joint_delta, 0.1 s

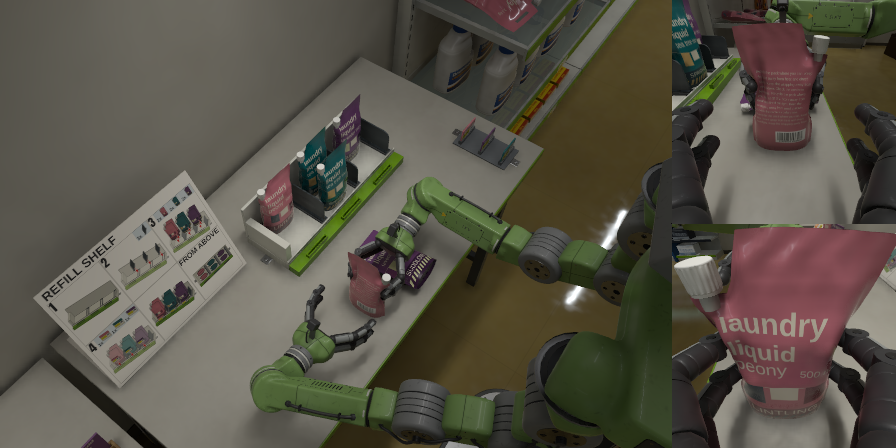R joints 1 -2 53 40 107 -111 37, 536 35 900, 0 94 -33, 100 0 0, 75, tips 18 -48 147, 18 42 147, -18 43 147, -18 -43 147. L joints 22 9 56 16 128 -141 40, 535 135 917, -1 -98 -21, -100 1 0, 124, tips 18 70 146, 18 -70 146, -18 -70 146, -18 70 147. Torso joints 675. Base. Camera 169 651 2195, 34 -45 -83, -80 -60 0

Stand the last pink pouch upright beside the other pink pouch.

R499487527513507489531485t500502500i500495500m500495500r500506500 L500498502500501499501500i500499500m500500500r500500500 B500500500
